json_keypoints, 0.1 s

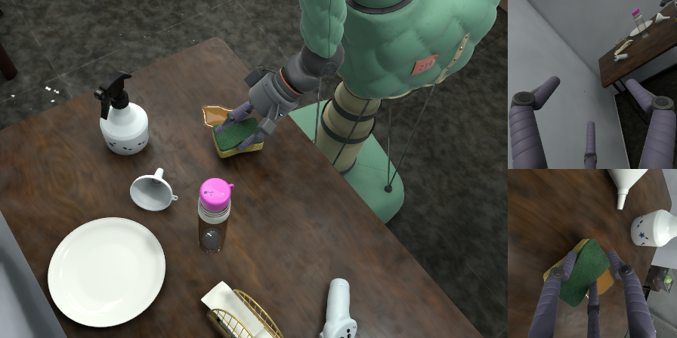R 170 -515 47, -8 -63 -77, -10 -77 63, 55. L 560 106 259, 24 -97 -7, -95 -23 -21, 102. Camera 671 -802 890, -42 30 -86, 43 90 10
{"right": {"points": [179.7, -439.5, 140.0, 173.5, -486.3, 23.5, 165.7, -543.4, 70.8]}, "left": {"points": [530.2, 221.9, 267.5, 501.5, 92.1, 246.4, 617.7, 119.6, 271.5]}}

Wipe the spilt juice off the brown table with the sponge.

{"right": {"points": [179.7, -439.5, 139.7, 173.4, -486.6, 23.5, 165.7, -543.2, 70.3]}, "left": {"points": [530.1, 221.8, 267.5, 501.4, 92.0, 246.4, 617.6, 119.5, 271.6]}}
